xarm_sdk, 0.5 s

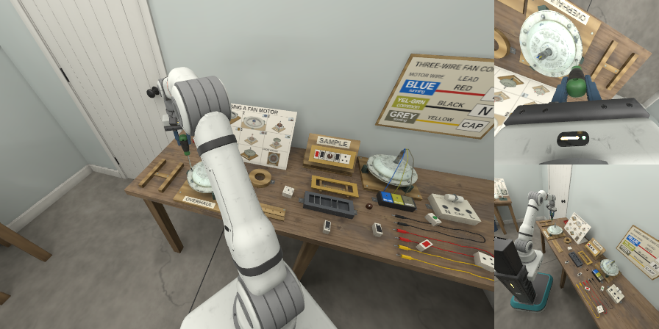R 690 -60 224, 1 1 -100, 35 94 1, 31. Base. Head -35 43. Camera -9 103 706, 60 -42 -68, -57 -82 0
arm.set_servo_cartesian([690.5, -59.9, 223.9, 179.5, 0.3, 159.7])
arm.set_gripper_position(239)
base.move(0.0, 0.0, 0.0)
head.move(-34.8, 42.6)

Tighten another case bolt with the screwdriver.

arm.set_servo_cartesian([691.2, -58.5, 218.6, 179.8, -0.1, 97.8])
arm.set_gripper_position(168)
base.move(-0.3, 0.0, 0.0)
